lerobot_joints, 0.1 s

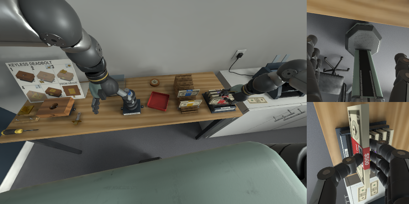R joints 102 100 -104 117 -70 -11 108, 425 -532 162, 35 -4 -94, 94 -6 35, 5, tips 0 0 141, 23 23 150, 0 23 149, -23 23 150. L joints 124 32 -100 127 -79 28 -84, 396 107 313, 0 0 -100, 0 -100 0, 126, tips 0 76 145, 23 -74 147, 0 -74 147, -23 -74 147. Torso joints 761. Base. Camera 125 -15 677, 57 -10 -82, -18 -98 0
{"right_j1.pos": 101.7, "right_j2.pos": 100.2, "right_j3.pos": -103.9, "right_j4.pos": 116.8, "right_j5.pos": -69.7, "right_j6.pos": -11.0, "right_j7.pos": 108.1, "right_grip.pos": 4, "right_thumb_x.pos": 0.0, "right_thumb_y.pos": 0.4, "right_thumb_z.pos": 140.9, "right_index_x.pos": 23.0, "right_index_y.pos": 22.9, "right_index_z.pos": 149.7, "right_middle_x.pos": 0.0, "right_middle_y.pos": 23.3, "right_middle_z.pos": 149.4, "right_ring_x.pos": -23.0, "right_ring_y.pos": 23.4, "right_ring_z.pos": 150.0, "left_j1.pos": 124.4, "left_j2.pos": 31.6, "left_j3.pos": -99.8, "left_j4.pos": 127.0, "left_j5.pos": -78.9, "left_j6.pos": 28.3, "left_j7.pos": -84.3, "left_grip.pos": 100, "left_thumb_x.pos": 0.0, "left_thumb_y.pos": 75.8, "left_thumb_z.pos": 144.9, "left_index_x.pos": 23.0, "left_index_y.pos": -74.1, "left_index_z.pos": 146.5, "left_middle_x.pos": 0.0, "left_middle_y.pos": -74.1, "left_middle_z.pos": 146.5, "left_ring_x.pos": -23.0, "left_ring_y.pos": -74.1, "left_ring_z.pos": 146.5, "t1.pos": 761.1, "forward.pos": 0.0, "left.pos": 0.0, "turn_left.pos": 0.0}

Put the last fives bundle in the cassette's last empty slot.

{"right_j1.pos": 100.3, "right_j2.pos": 102.3, "right_j3.pos": -101.1, "right_j4.pos": 110.3, "right_j5.pos": -69.7, "right_j6.pos": -8.1, "right_j7.pos": 100.0, "right_grip.pos": 0, "right_thumb_x.pos": 0.0, "right_thumb_y.pos": 6.1, "right_thumb_z.pos": 138.2, "right_index_x.pos": 23.0, "right_index_y.pos": 17.6, "right_index_z.pos": 148.6, "right_middle_x.pos": 0.0, "right_middle_y.pos": 18.2, "right_middle_z.pos": 148.3, "right_ring_x.pos": -23.0, "right_ring_y.pos": 18.2, "right_ring_z.pos": 148.9, "left_j1.pos": 124.4, "left_j2.pos": 31.6, "left_j3.pos": -99.9, "left_j4.pos": 126.9, "left_j5.pos": -78.9, "left_j6.pos": 28.3, "left_j7.pos": -84.4, "left_grip.pos": 100, "left_thumb_x.pos": 0.0, "left_thumb_y.pos": 75.8, "left_thumb_z.pos": 144.9, "left_index_x.pos": 23.0, "left_index_y.pos": -74.1, "left_index_z.pos": 146.5, "left_middle_x.pos": 0.0, "left_middle_y.pos": -74.1, "left_middle_z.pos": 146.5, "left_ring_x.pos": -23.0, "left_ring_y.pos": -74.1, "left_ring_z.pos": 146.5, "t1.pos": 760.6, "forward.pos": 0.0, "left.pos": 0.0, "turn_left.pos": 0.0}
